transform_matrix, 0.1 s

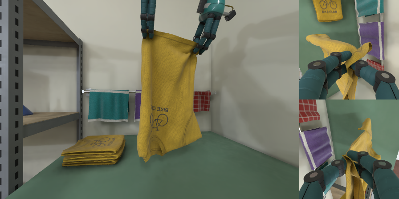R 544 -244 1299, 42 13 -90, -91 1 -42, 0, tips 0 -5 146, 12 4 147, -12 6 147. L 542 -57 1340, 52 0 -86, 83 -22 50, 0, tips 0 7 146, 12 -4 148, -12 -3 147. Base. Head -8 0. Camera 197 -13 1112, 99 -14 0, -14 -99 0
right matrix: 0.046 -0.908 0.416 0.544 -0.992 0.008 0.127 -0.244 -0.119 -0.418 -0.900 1.299; gripper: 0.000; thumb: 0.000 -0.005 0.146; index: 0.012 0.004 0.147; middle: -0.012 0.006 0.147
left matrix: 0.189 0.834 0.517 0.542 0.975 -0.222 0.002 -0.057 0.116 0.504 -0.856 1.340; gripper: 0.000; thumb: 0.000 0.007 0.146; index: 0.012 -0.004 0.148; middle: -0.012 -0.003 0.147
base: 0.000 0.000 0.000
head: -0.141 0.000

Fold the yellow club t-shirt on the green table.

right matrix: 0.042 -0.888 0.459 0.537 -0.996 -0.003 0.086 -0.250 -0.075 -0.461 -0.884 1.320; thumb: 0.000 0.018 0.132; index: 0.012 -0.015 0.137; middle: -0.012 -0.013 0.137
left matrix: 0.105 0.858 0.504 0.538 0.992 -0.123 0.003 -0.056 0.064 0.499 -0.864 1.340; thumb: 0.000 -0.017 0.132; index: 0.012 0.017 0.137; middle: -0.012 0.016 0.137
head: -0.139 0.000
